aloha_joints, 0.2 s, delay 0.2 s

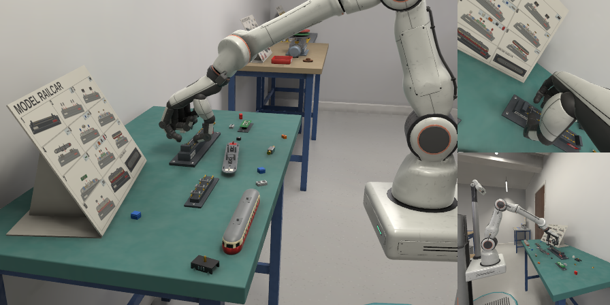R joints 11 12 106 -6 29 -10, 679 -101 47, 1 -1 -100, 98 -17 1, 16, tips 24 40 154, 24 93 157, 9 62 105, -14 56 93, -31 56 83. Torso joints 397. Base. Camera 486 1193 485, 6 -94 -34, -100 -6 0
[0.198, 0.205, 1.853, -0.102, 0.498, -0.173, 0.12, 0.024, 0.040, 0.154, 0.024, 0.093, 0.157, 0.009, 0.062, 0.105, -0.014, 0.056, 0.093, -0.031, 0.056, 0.083, 0.397, 0.000, 0.000, 0.000]

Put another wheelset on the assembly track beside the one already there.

[0.059, 0.101, 1.929, -0.303, 0.542, 0.096, 0.12, 0.024, 0.040, 0.154, 0.024, 0.093, 0.157, 0.009, 0.062, 0.105, -0.014, 0.056, 0.093, -0.030, 0.056, 0.084, 0.397, 0.000, 0.000, 0.000]
